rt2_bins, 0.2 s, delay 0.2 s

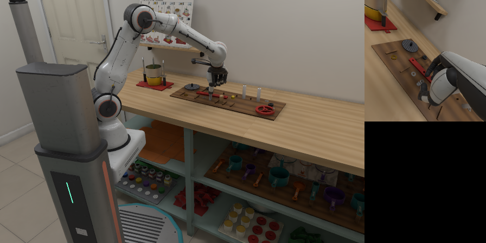R 592 -340 916, 0 5 -100, 100 9 0, 12, tips 24 42 154, 25 90 156, 9 62 105, -14 57 94, -30 55 84. Base. Camera -795 -582 1495, 84 25 -48, 27 -96 -3

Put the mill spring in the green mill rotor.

0 128 128 115 127 128 129 232 128 128 128 128 128 128 128 128 128 128 128 128 128 128 128 128 128 128
